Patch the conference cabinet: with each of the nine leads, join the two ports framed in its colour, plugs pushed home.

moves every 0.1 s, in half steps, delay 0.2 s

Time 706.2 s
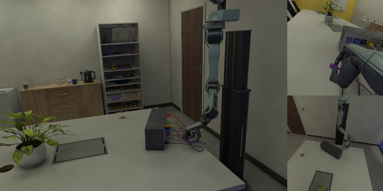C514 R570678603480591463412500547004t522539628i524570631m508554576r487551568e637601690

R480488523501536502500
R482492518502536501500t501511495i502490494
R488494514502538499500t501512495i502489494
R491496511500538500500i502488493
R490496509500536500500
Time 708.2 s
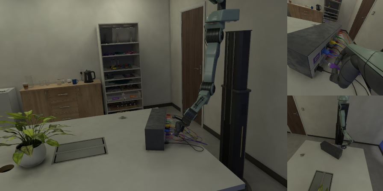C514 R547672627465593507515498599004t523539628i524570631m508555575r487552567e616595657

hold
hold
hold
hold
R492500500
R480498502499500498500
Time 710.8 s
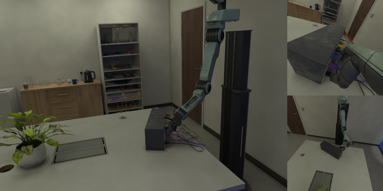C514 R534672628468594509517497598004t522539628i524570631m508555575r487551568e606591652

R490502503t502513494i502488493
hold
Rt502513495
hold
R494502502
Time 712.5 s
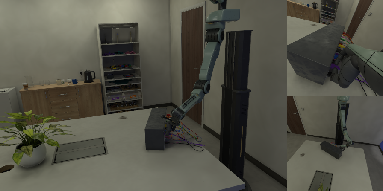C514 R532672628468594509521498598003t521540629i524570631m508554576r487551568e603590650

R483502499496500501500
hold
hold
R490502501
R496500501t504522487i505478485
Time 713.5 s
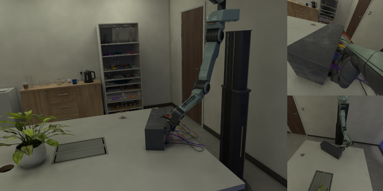C514 R532671628468594508522499598004t521539629i524571632m508554576r487551568e604590651

R499494496t500496500i500502499
R505486496t501496500i500505499m500499504r500499503
R513478494t501499500i499505498m500499508r500498507
R521464486502496499500i499502499m500498509r500497508
R529454477500490500500t501499500i500502500m500500507r500498507
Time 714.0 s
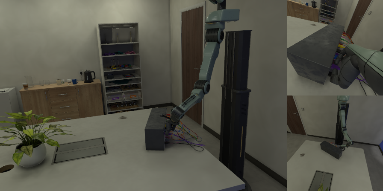C514 R533669627468594508521499598010t521536629i524576631m508553578r487551569e605591652

R537460470500482500500t501495500i500504500m500500505r500499505
R542472465501474502500t500491501i499508500m500501504
R539480463501468502500t500492502r500500502
R535488464499466502500t500495500
R533492465499466502500
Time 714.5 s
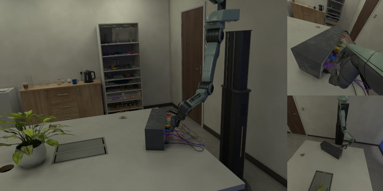C514 R542659619466594502505499600019t522530629i523583630m508552589r487548579e615595656

R535494464499466502500
R534496467499470502500
R532500468498474501500
R526502474500480500500
R518502482500486500500
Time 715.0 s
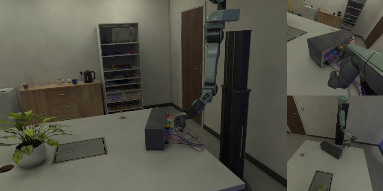C514 R551657609465593491474500597023t522527629i522586630m508553589r487548580e624598662

R511502488498492501500
R507500494498496501500
hold
hold
hold
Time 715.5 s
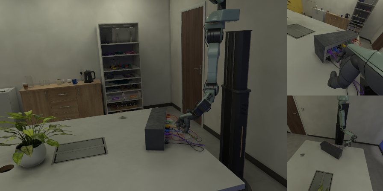C514 R555657605466593487465500594024t522527629i522586630m508553589r487548580e625598663

hold
hold
hold
hold
hold
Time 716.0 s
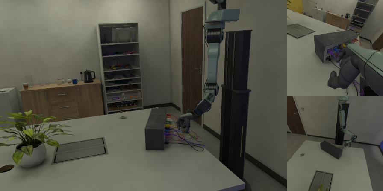C514 R555657605466593487465500594024t522527629i522586630m508553589r487548580e625598663

hold
hold
hold
hold
hold
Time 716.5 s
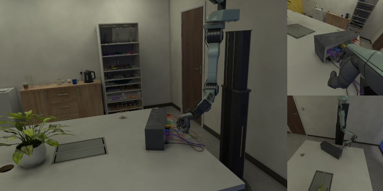C514 R555657605466593487465500594024t522527629i522586630m508553589r487548580e625598663

done
